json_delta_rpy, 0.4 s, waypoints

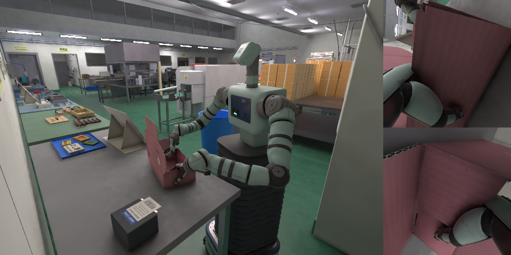R 519 -120 52, 89 0 -46, -9 98 -17, 0, tips 13 34 105, 18 46 105, 3 44 105. L 508 111 33, 53 -5 -85, -11 98 -13, 19, tips 14 -24 104, 19 -56 104, 3 -55 104. Base. Camera 701 859 545, -34 -89 -31, -93 36 -1

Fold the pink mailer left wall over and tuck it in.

{"right": {"position": {"x": 1.1, "y": -0.8, "z": -7.2}, "rotation": {"roll": 0.1, "pitch": -2.0, "yaw": 0.7}, "thumb": {"thumb_x": 1.7, "thumb_y": 13.1, "thumb_z": -4.6}, "index": {"index_x": -1.0, "index_y": -6.6, "index_z": -2.6}, "middle": {"middle_x": 0.9, "middle_y": -3.2, "middle_z": -1.5}}, "left": {"position": {"x": 0.1, "y": 3.9, "z": -0.1}, "rotation": {"roll": -1.3, "pitch": -0.8, "yaw": -1.4}, "grip": 0.01, "thumb": {"thumb_x": 2.9, "thumb_y": -34.4, "thumb_z": -17.0}, "index": {"index_x": -1.7, "index_y": 20.8, "index_z": -8.0}, "middle": {"middle_x": 1.1, "middle_y": 11.9, "middle_z": -4.0}}, "base": {"forward": 0.1, "left": 0.1, "turn_left": 0.0}}
